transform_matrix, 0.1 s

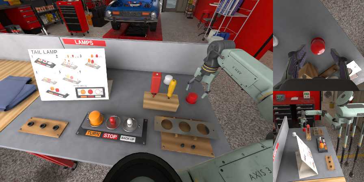R 704 -276 82, 0 0 -100, -72 -70 0, 76. Base. Head 8 45. Camera 237 11 509, 70 9 -71, 13 -99 0
matrix: 0.696 -0.718 0.000 0.704 -0.718 -0.696 -0.003 -0.276 0.002 0.002 -1.000 0.082; gripper: 0.076
base: 0.000 0.000 0.000
head: 0.132 0.785

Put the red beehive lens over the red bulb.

matrix: 0.697 -0.718 0.000 0.705 -0.718 -0.697 -0.003 -0.274 0.002 0.002 -1.000 0.077
head: 0.133 0.785
